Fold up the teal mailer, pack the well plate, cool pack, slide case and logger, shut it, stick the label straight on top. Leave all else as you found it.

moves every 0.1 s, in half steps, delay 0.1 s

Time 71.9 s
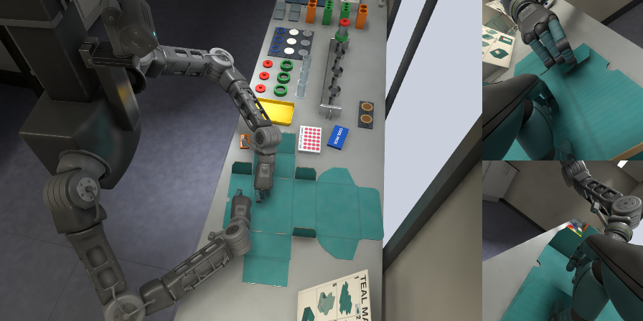C554 R493788408504591541508459591030t515516607i516578608m506544574r490540566e421748313 L512793428501600500509500600031t515485607i516422608m506456574r490460566e471729527

R498506499t501499500
R497486487493500501500
R498446470481500502500
R508418450472500501500t500498501e527440460 Lt500501500
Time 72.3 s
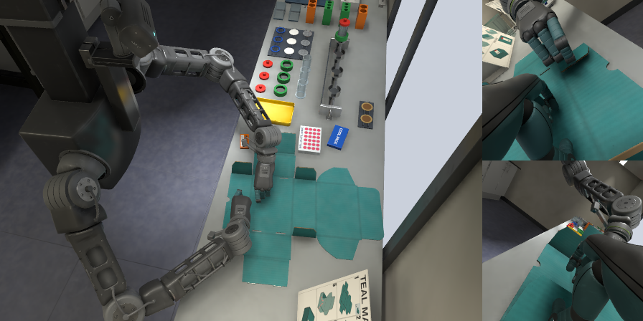C554 R493785406503593537509463592030t516516607i516578608m506544574r490540566e421747313 L512793428501600500509500600031t515484607i516421607m506456574r490460566e471729527

R523420442470500502500t500499500
R534442430476500503500 Lt500501501
R538472414486500502500
R540496397493500501500
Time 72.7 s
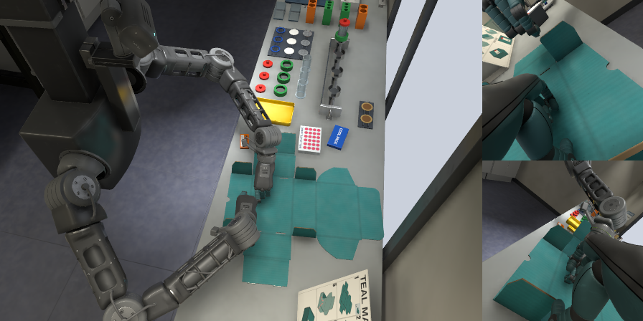C554 R498771392502598519509481598031t516515607i516578608m506544574r490540566e427735306 L512793428501600500509500600031t516484607i516421607m506456574r490460566e471729527

R540510388t499500500
R541514386
R541516386
R540516388
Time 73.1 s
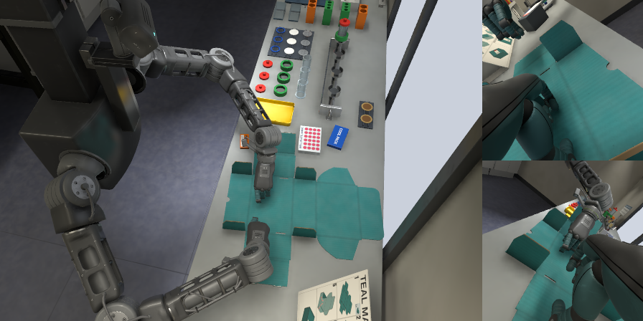C554 R508773366502598517509482598031t516515607i516578608m506544574r490540566e425731302 L512793428501600500509500600031t516484607i516421607m506456574r490460566e471729527

R540514388e513488500
R530512412499500502500e515488501 Lt500501501
R514506455 Li500499502
hold
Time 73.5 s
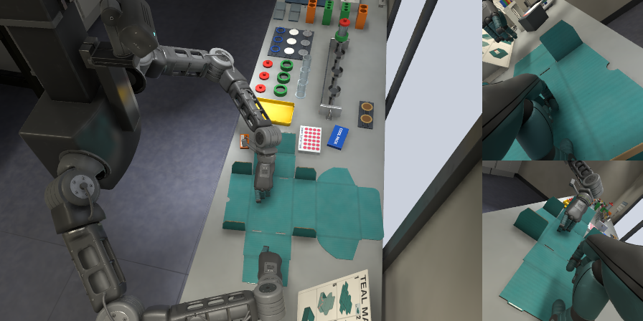C554 R514775348501598518509482598031t516515607i516578608m506544574r490540566e428729303 L512793428501600500509500600031t516484607i516421607m506456574r490460566e471729527

hold
Lt500501500
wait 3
Li499499501
hold
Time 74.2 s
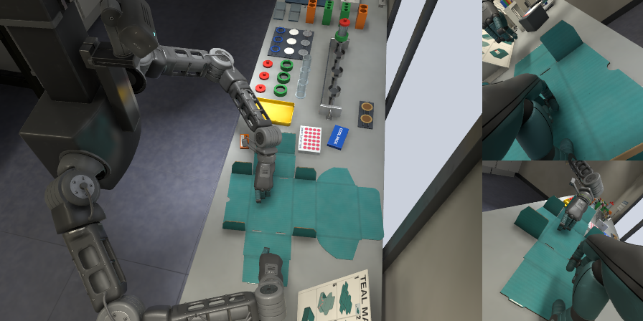C554 R514775348501599517509483598031t516515607i516578608m506544574r490540566e428729303 L512793428501600500509500600031t516485607i516422607m506456574r490460566e471729527

Lt499501500
Lt499501501
R496506498
R496532500
R496560503500502500500
R496568503
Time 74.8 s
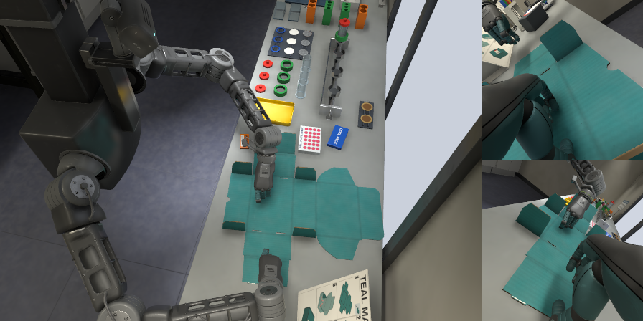C554 R514780348501599517509483598031t516515607i516578608m506544574r490540566e427730303 L512793428501600500509500600031t516485607i516422607m506456574r490460566e471729527

R496562498
R498546499
R498532499
R498514504
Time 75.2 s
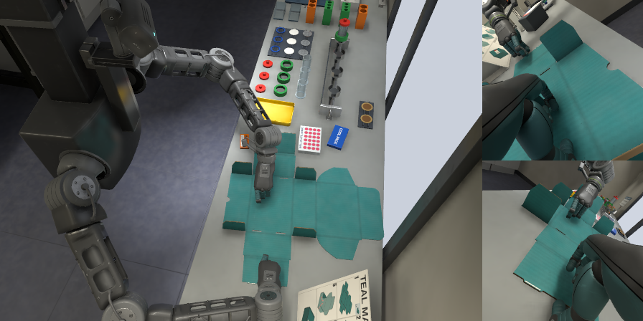C554 R514791349502598517510483598031t516515607i516578608m506544574r490540566e428735306 L512793428501600500509500600031t516485607i516422607m506456574r490460566e471729527

R498506508
R498506517
R498504521 Lt498501501
R496504516
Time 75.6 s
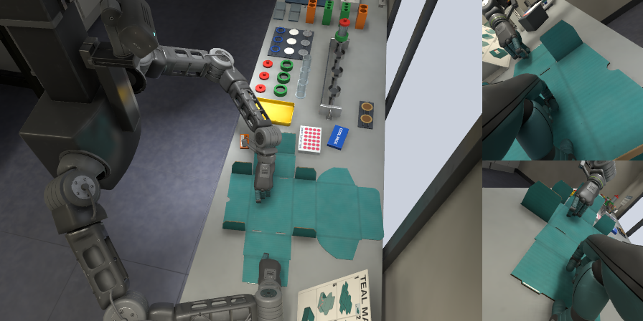C554 R515792351502599516510484598032t516514607i516578608m506544574r490540566e428736307 L512793428501600500509500600031t516485607i516422607m506456574r490460566e471729527

hold
Rt500502500
Lt498500500
R495502509504500500500t501503499 Li499498501
R496492507512500499500 Lt497500500
R496478507519498498500t501504499 Li499497502
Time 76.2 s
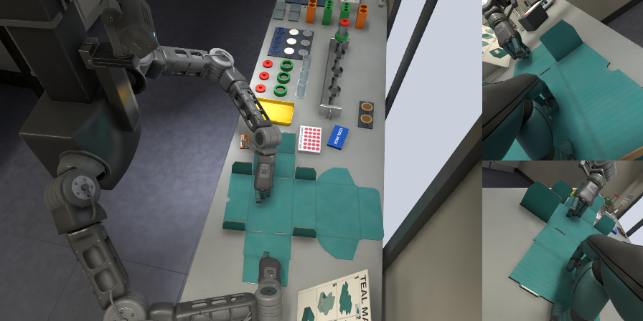C554 R515791351502599517511483598033t515513608i516578608m506544574r490540566e428736307 L512793428501600500509500600031t516485607i516422607m506456574r490460566e471729527

R495460509523498499500t501504498
R497450514528500499500t500505498e494496495 Lt498499501
R497446523532500499500
R499446533532500499500
